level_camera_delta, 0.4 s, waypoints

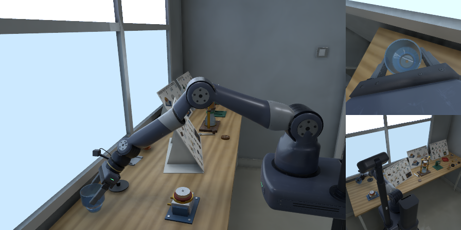R -325 573 828, -65 72 -24, -35 -1 94, 85. Base. Camera 1420, -1 31 95, 100 4 0

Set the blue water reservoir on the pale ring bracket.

R518460509500504500490 B500500500
